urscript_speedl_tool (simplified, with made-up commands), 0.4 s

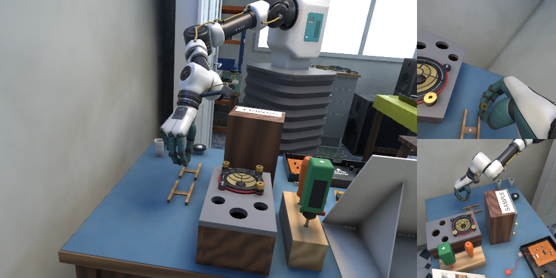R -41 326 675, 11 99 -4, -46 2 -89, 9, tips 16 34 124, 24 58 125, 6 56 125, -10 43 56, -22 42 51. Base. Camera 456, 2 36 93, 100 -7 0

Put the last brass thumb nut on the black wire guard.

speedl(in_tool([0.064, 0.051, -0.053, 0.06, -0.15, -0.68]), a=5)
rq_move(255)
set_thumb([0.000, 0.000, 0.000])
set_index([0.000, 0.000, 0.000])
set_middle([0.000, 0.000, 0.000])
set_ring([0.000, 0.000, 0.000])
set_little([0.000, 0.000, 0.000])
set_base([0.000, 0.000, 0.000])
